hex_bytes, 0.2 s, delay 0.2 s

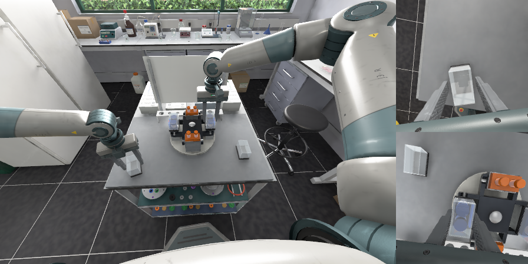R 61 451 491, 0 100 0, -100 0 -4, 45. L -297 547 291, 0 100 0, 93 0 37, 64. Base. Camera 601, 0 75 66, 100 0 0

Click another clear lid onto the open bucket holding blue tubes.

80080080E800800800BA9800800800800800800809800800800
